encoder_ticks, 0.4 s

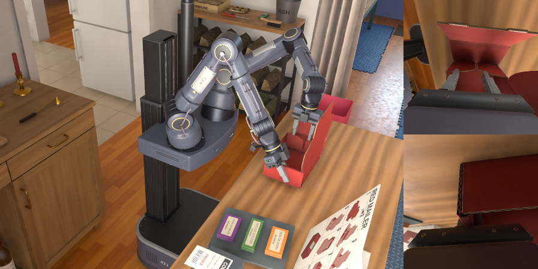R joints -37 39 -32 120 66 -8 -54, 506 -148 27, 55 -3 -83, 5 100 0, 10. L joints 16 51 55 91 -55 77 -37, 482 81 86, -3 -6 -100, 100 -3 -3, 55. Torso joints 492. Base. Camera 783 -1352 990, -39 74 -55, 87 49 3
1627,2490,1683,3410,2796,1956,1430,10,2232,2625,2673,3085,1422,2927,1622,55,492,0,0,2048

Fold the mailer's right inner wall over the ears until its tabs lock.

1727,2479,1800,3421,2691,1869,1498,11,2276,2566,2691,3062,1521,2941,1722,51,491,0,0,2048
